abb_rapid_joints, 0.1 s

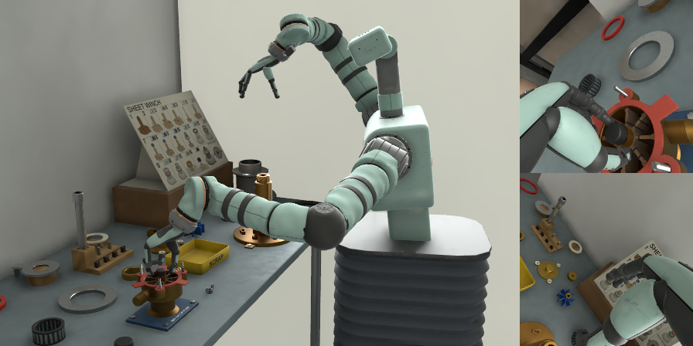R joints 147 49 -87 100 -107 104 -131, 404 1 442, 0 0 -100, 100 0 0, 81, tips 13 -10 103, 18 89 104, 3 90 105. L joints 33 74 -19 97 75 -86 75, 538 466 106, 0 0 -100, -91 -42 0, 20, tips 13 -17 105, 13 -61 105, 5 -36 62. Torso joints 241. Base. Camera 64 1647 667, 20 -95 -26, -98 -20 -1
T_ROB_R: MoveAbsJ [147.2,49.4,-86.7,100.2,-106.9,103.9,-131.2], vmax, fine, tool0;
T_ROB_R: g_MoveTo 80.6;
T_ROB_R: Set_thumb [12.6,-10.3,103.3];
T_ROB_R: Set_index [17.8,89.0,104.3];
T_ROB_R: Set_middle [3.4,89.6,105.3];
T_ROB_L: MoveAbsJ [33.0,74.4,-18.8,97.4,75.3,-85.9,74.6], vmax, fine, tool0;
T_ROB_L: g_MoveTo 19.6;
T_ROB_L: Set_thumb [12.9,-16.7,104.8];
T_ROB_L: Set_index [13.2,-61.3,105.2];
T_ROB_L: Set_middle [5.0,-36.3,62.2];
Set_torso [240.9];
Set_base [0.0,0.0,0.0];

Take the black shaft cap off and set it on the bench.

T_ROB_L: MoveAbsJ [33.2,74.3,-18.9,97.2,75.3,-86.0,74.5], vmax, fine, tool0;
T_ROB_L: g_MoveTo 14.2;
T_ROB_L: Set_thumb [12.9,-21.7,104.8];
T_ROB_L: Set_index [13.2,-58.3,105.2];
T_ROB_L: Set_middle [5.0,-36.4,62.8];
Set_base [0.0,0.1,0.0];
